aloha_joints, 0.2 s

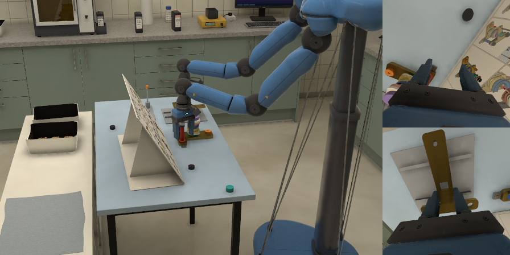R joints 9 36 58 0 -94 -24, 636 -304 62, 0 -1 -100, -26 97 -1, 36. L joints -10 30 76 0 -106 -44, 601 125 106, -1 0 -100, 81 59 0, 67. Torso joints 789. Base. Camera 427 2101 1065, 6 -90 -42, -100 -7 0
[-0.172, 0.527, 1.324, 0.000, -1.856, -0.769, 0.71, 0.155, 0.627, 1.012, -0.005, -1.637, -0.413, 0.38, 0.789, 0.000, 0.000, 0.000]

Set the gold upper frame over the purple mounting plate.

[-0.172, 0.526, 1.325, 0.000, -1.856, -0.769, 0.71, 0.097, 0.595, 1.160, -0.005, -1.756, -0.356, 0.27, 0.789, 0.000, 0.000, 0.001]
